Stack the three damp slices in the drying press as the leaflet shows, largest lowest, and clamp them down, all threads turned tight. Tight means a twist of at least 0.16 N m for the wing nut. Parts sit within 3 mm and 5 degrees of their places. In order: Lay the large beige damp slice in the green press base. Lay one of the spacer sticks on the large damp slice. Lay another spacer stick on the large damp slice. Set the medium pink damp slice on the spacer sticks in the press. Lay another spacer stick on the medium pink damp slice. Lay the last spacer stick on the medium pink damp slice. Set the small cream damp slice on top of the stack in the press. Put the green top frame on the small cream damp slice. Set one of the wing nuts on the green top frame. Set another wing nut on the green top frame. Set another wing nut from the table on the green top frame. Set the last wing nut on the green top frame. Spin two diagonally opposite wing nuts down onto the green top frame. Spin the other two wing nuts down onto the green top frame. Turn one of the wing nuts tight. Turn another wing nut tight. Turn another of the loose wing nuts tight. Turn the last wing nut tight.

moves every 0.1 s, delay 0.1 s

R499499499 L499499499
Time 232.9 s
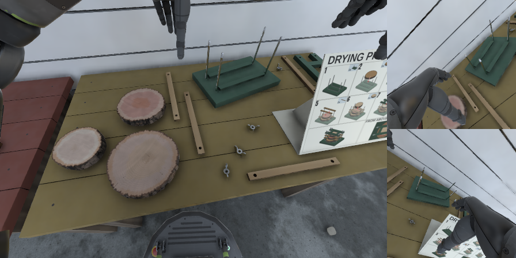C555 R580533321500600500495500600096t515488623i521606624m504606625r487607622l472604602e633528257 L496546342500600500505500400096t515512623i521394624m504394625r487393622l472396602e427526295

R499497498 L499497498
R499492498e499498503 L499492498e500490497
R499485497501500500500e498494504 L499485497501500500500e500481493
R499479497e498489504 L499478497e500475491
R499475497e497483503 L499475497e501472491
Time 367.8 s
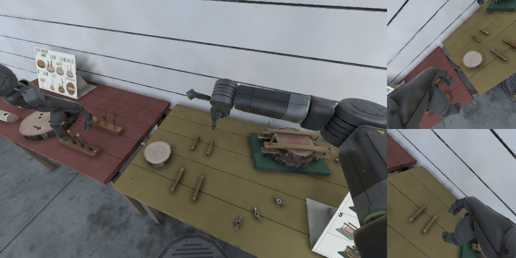C547 R525615362496600493525507597053t515513624i524581625m506581626r490540566l479539560e593563308 L411593326492597475464474411053t515487624i523419625m507419625r490460566l479461560e371545247

R470520494488529506500 L519530519491469502500
R470520493488529507500e458514508 L518531519491469501500e518494538
R470521492489529509500e463514505 L518531518492469500500
R470521492490529510500 L517531518492469499500
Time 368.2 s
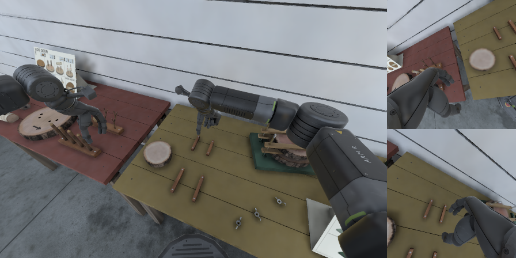C547 R512623359483597480558526577054t515512624i524581625m507581626r490540566l479539560e577569311 L418606333503592462502462408054t515488624i523419625m507419625r490460566l479461560e376542261

R470521492491529511500 L517531518492468497500
R470520492493529512500 L517531518492468496500
R470521492494529513500 L517531518492468496500
R471521491495529513500 L517530517493469496500
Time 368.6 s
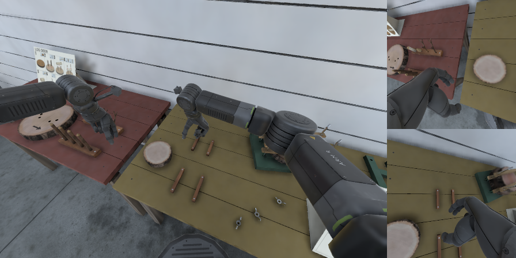C547 R499632356460589480578545545054t515512624i524581625m507581626r490540566l479539560e565576311 L425619341524587457539451422054t515488624i523419625m507419625r490460566l479461560e384545275

R471522490496529514500 L517531517493469495500e521515524
R471521490498528514500 L516531516494469493500e519515520
R473519491499526513500 L516531516495469492500
R476516492499523511500 L516531515496469492500
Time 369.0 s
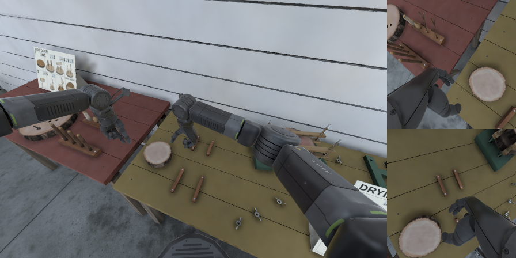C547 R486641353439579494579561510054t515512624i524581625m507581626r490540566l479539560e560586307 L432631348547580464563440450054t515488624i523419625m507419625r490460566l479461560e392551285

R482511493499518508500 L515528514497472493500
R488507495500512506500 L513524512497475494500
R495503497 L511517509498482496500
L508511505499488497500
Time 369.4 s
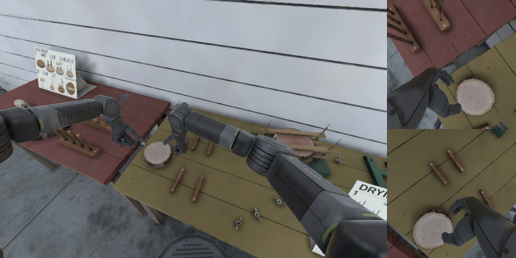C547 R478646351431572510571570490054t515512624i524581625m507581626r490540566l479539560e557592304 L439643355566573482570432480054t515488624i523419625m507419625r490460566l479461560e398559290

R502499499500500500500 L504505502500494499500
hold
L501498499500500500500
hold
